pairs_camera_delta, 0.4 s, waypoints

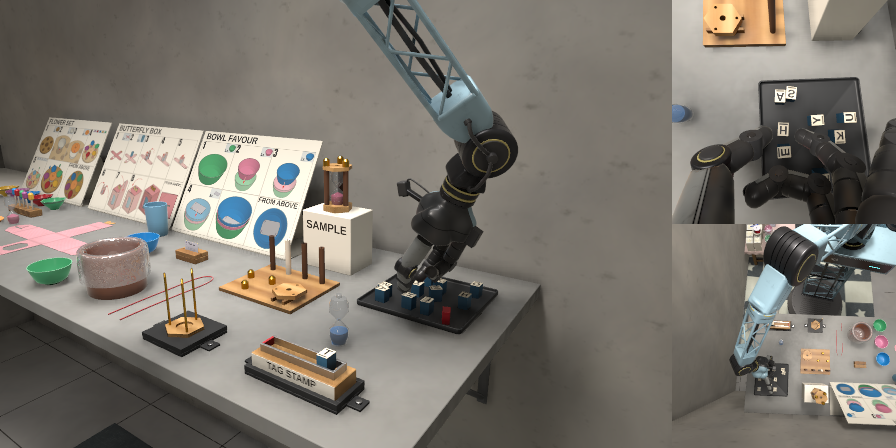R 143 95 916, -29 78 55, 66 -25 70, 29, tips 0 -27 176, 30 126 156, 0 25 178, -30 -25 119. Base. Camera 423, -1 -96 -29

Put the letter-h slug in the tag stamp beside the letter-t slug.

position x=-5 y=+32 z=+15 rotation rx=+0.0 ry=+0.1 rz=-0.1 grip=-1 thumb thumb_x=+0 thumb_y=+0 thumb_z=+0 index index_x=+0 index_y=+0 index_z=+0 middle middle_x=+0 middle_y=+1 middle_z=+0 ring ring_x=+0 ring_y=+0 ring_z=+0 | base forward=+0 left=+0 turn_left=+0.0
